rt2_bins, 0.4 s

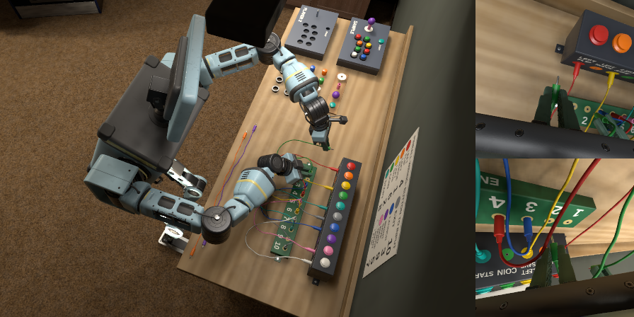R 617 129 87, 65 42 -63, -54 84 -1, 11. L 651 247 125, 37 -5 -93, 3 -100 7, 11. Base. Camera 612 -593 1396, -18 45 -87, 93 36 -1

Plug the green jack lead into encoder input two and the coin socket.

0 128 128 123 130 127 127 255 132 128 129 128 128 123 254 128 128 128
